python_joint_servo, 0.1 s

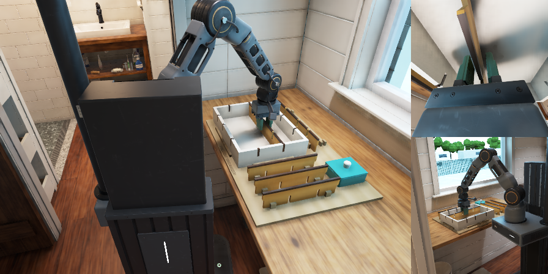R joints 61 29 113 0 38 -71, 265 -366 63, 0 0 -100, -18 98 0, 27. Torso joints 514. Base. Camera -661 -101 645, 83 -3 -56, -5 -100 -3
arm.servo_j([1.059, 0.510, 1.969, -0.003, 0.661, -1.233])
arm.gripper.move(0.027)
torso.move(0.514)
base.move(0.000, 0.000, 0.000)

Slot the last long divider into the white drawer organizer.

arm.servo_j([1.059, 0.491, 1.969, -0.003, 0.680, -1.233])
arm.gripper.move(0.030)
